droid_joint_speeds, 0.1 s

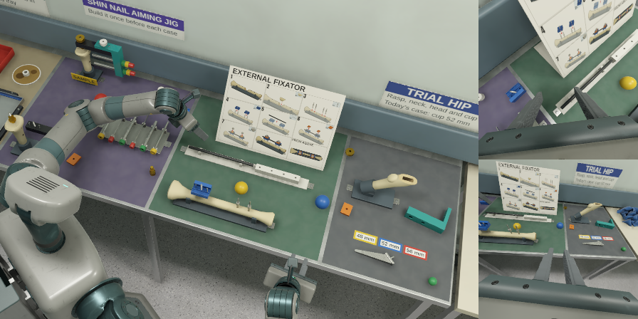R joints 36 76 -21 129 -104 61 19, 582 -355 232, 67 36 -64, 47 -88 0, 26. L joints 55 40 -43 109 -130 101 45, 686 275 105, 44 -1 -90, -1 -100 1, 81. Torso joints 649. Base. Camera 15 -658 1635, 39 40 -83, 78 -63 6

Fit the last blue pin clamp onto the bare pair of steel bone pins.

[0.00, 0.00, 0.00, 0.00, 0.00, 0.00, 0.00, 0.80, 0.04, 0.06, 0.02, -0.34, -0.06, 0.13, 0.30, 0.36, 0.000, 0.000, 0.000, 0.00]
